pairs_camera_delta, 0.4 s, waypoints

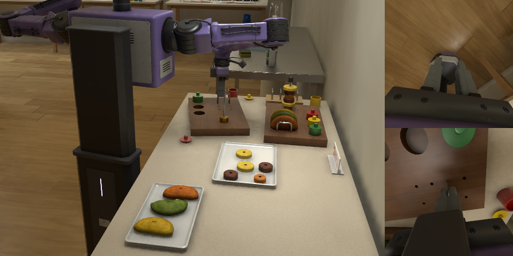R 121 -147 1840, -1 93 38, -4 -38 92, 5. L -551 -397 2060, 0 92 39, 94 -13 32, 28. Base. Camera 649, 1 -92 -39

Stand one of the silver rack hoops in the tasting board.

R: position x=+0 y=+11 z=+4 grip=-5 | L: position x=+0 y=+0 z=+0 rotation rx=+0.0 ry=+0.0 rz=+0.1 | base forward=+0 left=+0 turn_left=+0.0
